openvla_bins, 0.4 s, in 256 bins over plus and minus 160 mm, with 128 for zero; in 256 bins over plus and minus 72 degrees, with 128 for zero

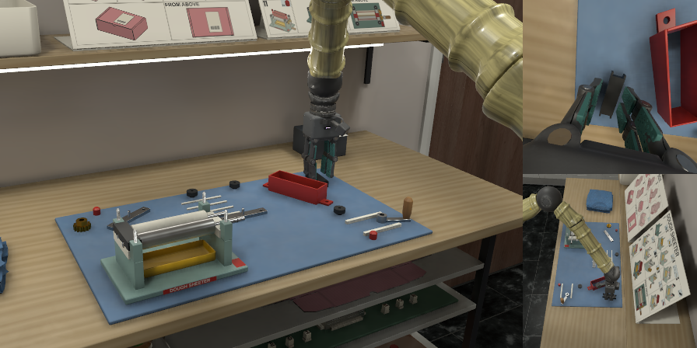R 146 -13 1461, -3 93 36, -93 11 -36, 36. Base. Camera 562, 3 -93 -37

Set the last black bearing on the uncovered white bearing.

128 130 130 128 128 128 82 128 128 128
